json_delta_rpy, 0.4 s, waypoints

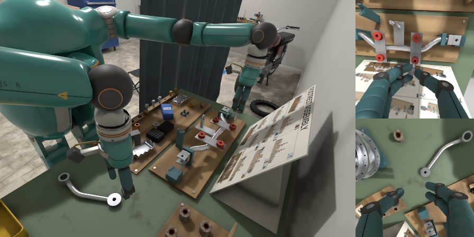R 521 -173 968, 0 1 -100, -90 44 1, 43, tips 0 -31 146, 12 29 146, -12 29 147. L 640 270 1008, 0 -7 -100, 0 100 -7, 1, tips 0 7 145, 12 -13 147, -12 -11 146. Base. Camera 747 -351 1346, -40 71 -57, 83 54 9

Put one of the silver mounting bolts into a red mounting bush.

{"right": {"position": {"x": 0.0, "y": 0.1, "z": 0.4}, "thumb": {"thumb_x": 0.0, "thumb_y": 0.0, "thumb_z": 0.1}, "index": {"index_x": 0.0, "index_y": -0.2, "index_z": 0.0}, "middle": {"middle_x": 0.0, "middle_y": -0.1, "middle_z": -0.1}}, "left": {"position": {"x": -0.1, "y": 2.1, "z": -18.3}, "rotation": {"roll": -1.3, "pitch": 1.2, "yaw": 0.0}, "grip": 0.00, "thumb": {"thumb_x": 0.0, "thumb_y": -7.3, "thumb_z": -3.3}, "index": {"index_x": 0.0, "index_y": 7.2, "index_z": -2.8}, "middle": {"middle_x": 0.0, "middle_y": 5.3, "middle_z": -2.1}}}
